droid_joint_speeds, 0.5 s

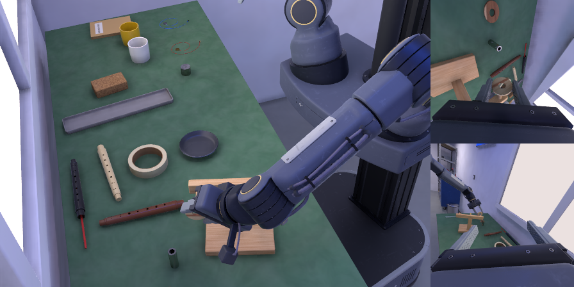R joints 52 -30 -7 141 74 82 30, 305 -247 370, 84 54 -7, 52 -76 40, 110. L joints 12 48 6 69 27 56 21, 635 149 149, 22 -70 -68, 64 -43 64, 43. Torso joints 501. Camera 901 719 926, -36 -63 -69, -84 54 -7

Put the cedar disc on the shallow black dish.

[0.00, 0.00, 0.00, 0.00, 0.00, 0.00, 0.00, 0.00, -0.04, -0.11, 0.02, -0.01, -0.04, 0.06, -0.04, 0.69, 0.000]
